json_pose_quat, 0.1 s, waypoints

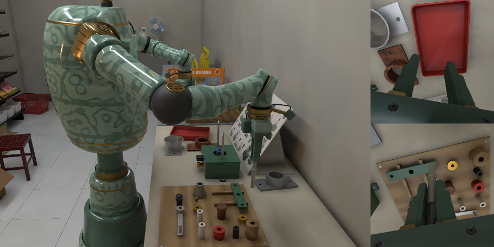R 486 -298 1023, 0 0 -100, 0 -100 0, 11. L 307 330 1000, 1 0 -100, 49 87 0, 36. Base. Camera 242 -1132 1431, 4 94 -34, 100 -4 0
{"right": {"position": [0.486, -0.298, 1.023], "rotation": [0.001, -1.000, 0.000, 0.000], "gripper": 0.011}, "left": {"position": [0.307, 0.330, 1.000], "rotation": [0.003, 0.255, 0.967, 0.000], "gripper": 0.036}, "base": [0.000, 0.000, 0.000]}

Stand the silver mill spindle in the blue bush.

{"right": {"position": [0.497, -0.218, 1.040], "rotation": [0.002, -1.000, -0.001, -0.001], "gripper": 0.000}, "left": {"position": [0.306, 0.331, 0.999], "rotation": [-0.001, 0.255, 0.967, -0.001]}}
